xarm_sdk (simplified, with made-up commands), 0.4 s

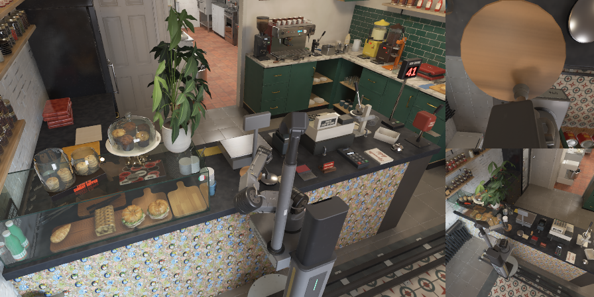R 315 86 183, 21 7 -98, 30 -95 0, 0. Base. Camera -797 722 1256, 77 -30 -57, -36 -93 0
arm.set_servo_cartesian([315.4, 86.0, 182.8, -180.0, -12.7, 17.6])
arm.set_gripper_position(0)
base.move(0.0, 0.0, 0.0)

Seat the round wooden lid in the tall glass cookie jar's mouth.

arm.set_servo_cartesian([339.7, 47.2, 244.3, -179.6, -11.7, 8.4])
